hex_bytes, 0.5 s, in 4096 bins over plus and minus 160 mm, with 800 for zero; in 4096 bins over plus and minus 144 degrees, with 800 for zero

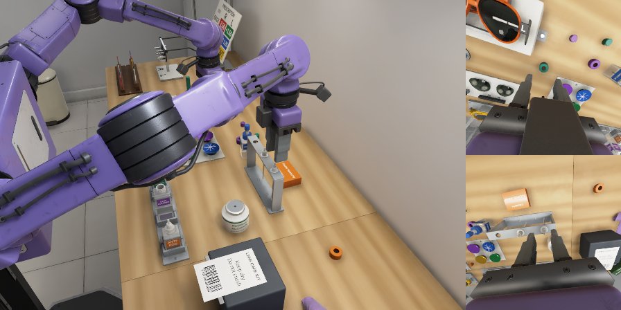R 90 462 608, 0 100 0, 35 0 -94, 31. L -78 539 969, 0 100 -1, 44 -1 -90, 45. Base. Camera 626, -1 61 79, 100 1 0

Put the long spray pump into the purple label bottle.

800800800800800800AB58107E69A6800800800864800800800
